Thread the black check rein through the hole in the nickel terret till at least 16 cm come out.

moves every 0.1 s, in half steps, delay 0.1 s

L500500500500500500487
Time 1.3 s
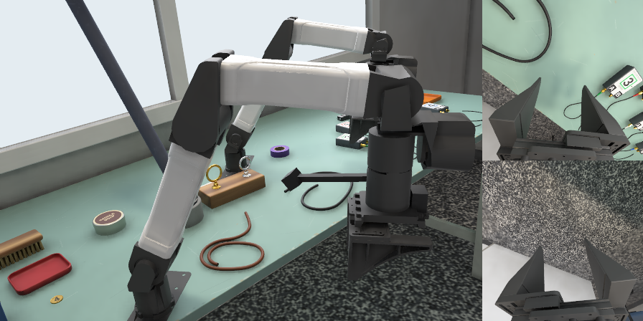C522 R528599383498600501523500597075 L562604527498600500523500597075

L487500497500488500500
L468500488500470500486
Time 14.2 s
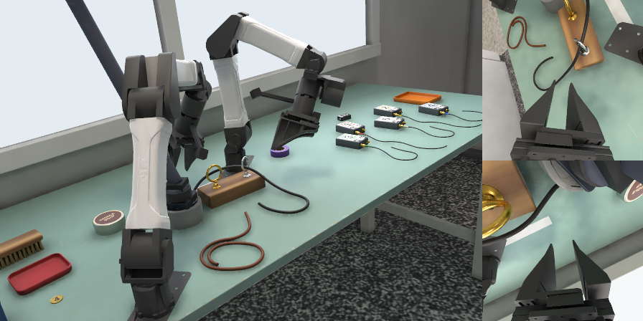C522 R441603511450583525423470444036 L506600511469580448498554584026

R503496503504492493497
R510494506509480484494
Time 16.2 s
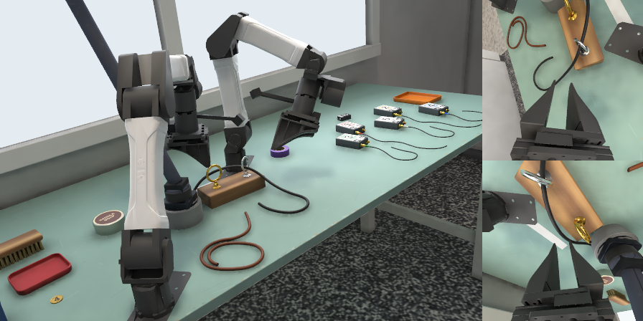C522 R461602510488599511503511401024 L506600511469580448498554584026

R514520496485500496500
R514528496484500497500
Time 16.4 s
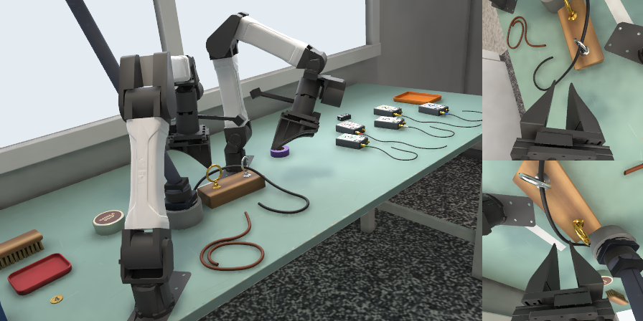C522 R462603510490599507503507400024 L506600511469580448498554584026

R510530498488500498500
R506526500
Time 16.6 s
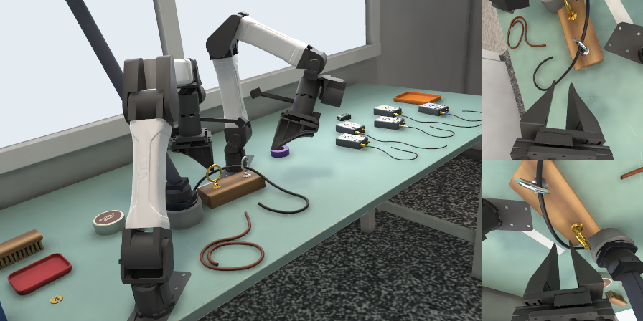C522 R463606509490600501503502400024 L506600511469580448498554584026

R503518500498502499500
R503514500
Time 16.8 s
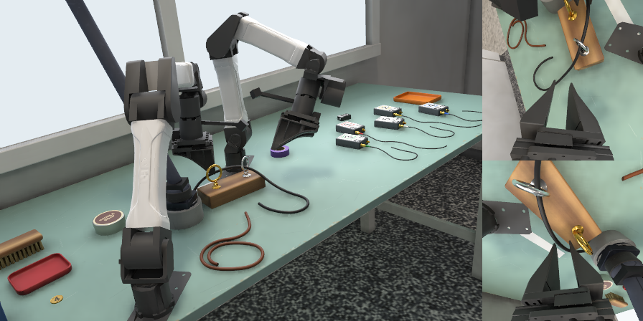C522 R464608509491600501503501400024 L506600511469580448498554584026

R504510498
hold
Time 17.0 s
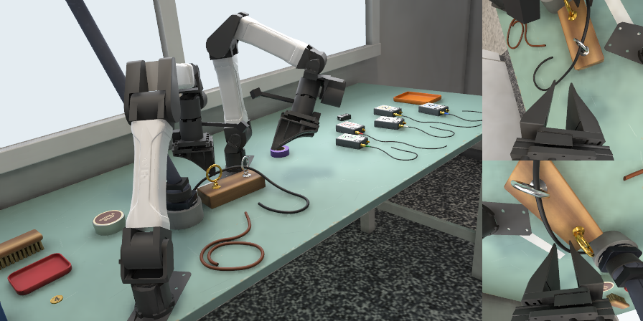C522 R464609510491600501502501400024 L506600511469580448498554584026

hold
R503506500497500500477
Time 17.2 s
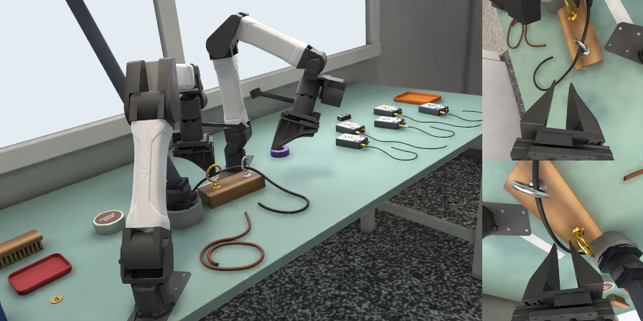C522 R464609509491600501502501400024 L506600511469580448498554584026

hold
hold
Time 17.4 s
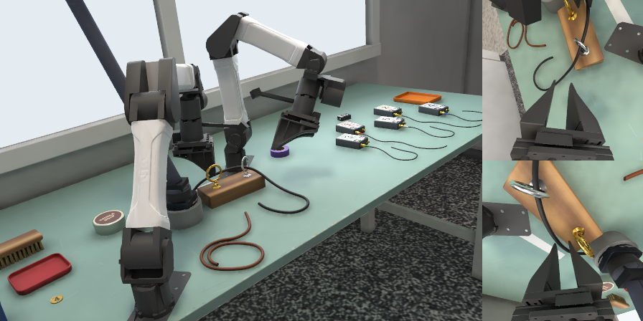C522 R464609509490600500502500400011 L506600511469580448498554584026

hold
hold
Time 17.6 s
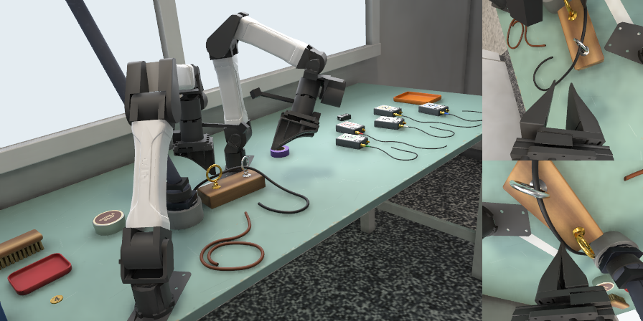C522 R464609509490600500502500400000 L506600511469580448498554584026

hold
hold
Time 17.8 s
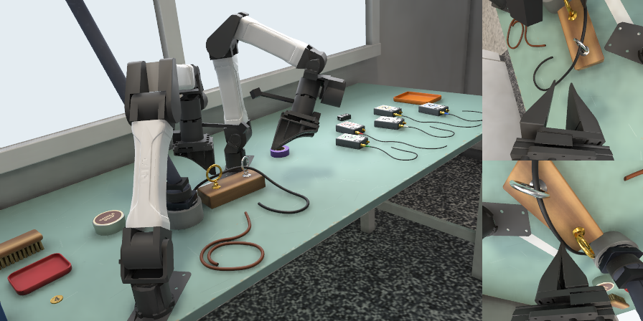C522 R464609509491600500502500400000 L506600511469580448498554584026

hold
R500500500500500500528
R502496501
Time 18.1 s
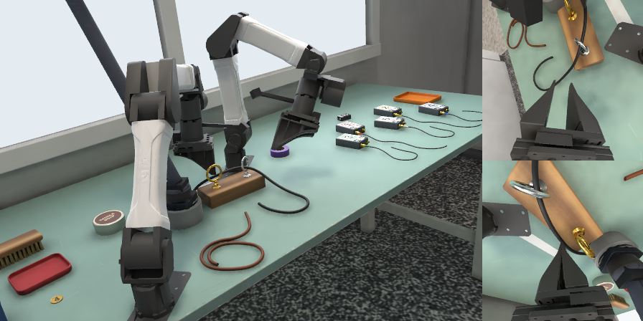C522 R464609509490600500503500400002 L506600511469580448498554584026

R503494503
R499492504
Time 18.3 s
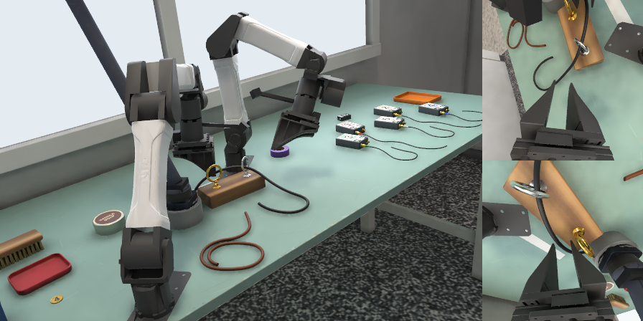C522 R464609509490600500502500400028 L506600511469580448498554584026

hold
hold
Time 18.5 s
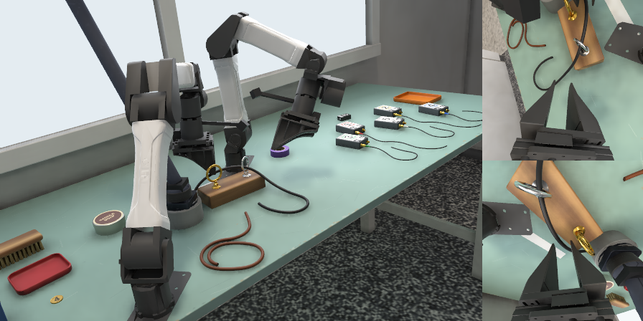C522 R464608510491600500503501400028 L506600511469580448498554584026

hold
R504508498498494499500
R508514499498490499500
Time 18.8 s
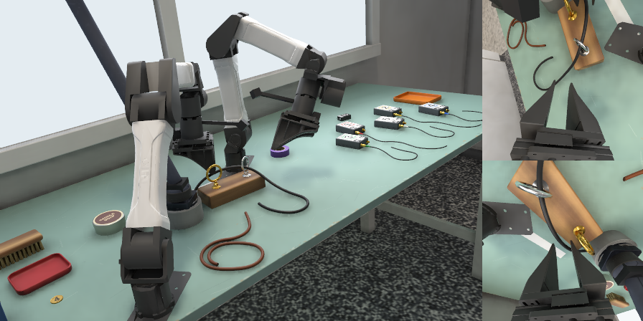C522 R464608510491600501502501400028 L506600511469580448498554584026

R504518498
R503514500500496500500
